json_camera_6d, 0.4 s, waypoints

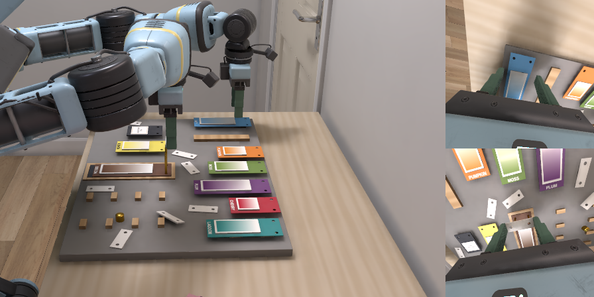R -108 -24 1211, -2 90 43, 9 43 -90, 55. L 36 -104 1456, -2 90 43, 8 43 -90, 65. Base. Camera 1410, 3 -90 -44
{"right": {"position": [-0.108, -0.024, 1.211], "rotation": [0.996, -0.020, 0.085, 0.086, 0.430, -0.899], "gripper": 0.055}, "left": {"position": [0.036, -0.104, 1.456], "rotation": [0.997, -0.013, 0.079, 0.077, 0.425, -0.902], "gripper": 0.065}, "base": [0.000, 0.000, 0.000]}

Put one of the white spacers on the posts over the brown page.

{"right": {"position": [-0.114, -0.021, 1.210], "rotation": [0.997, -0.006, 0.082, 0.077, 0.429, -0.900], "gripper": 0.045}, "left": {"position": [0.036, -0.104, 1.455], "rotation": [0.997, -0.016, 0.078, 0.077, 0.428, -0.901], "gripper": 0.065}, "base": [0.000, 0.000, 0.000]}
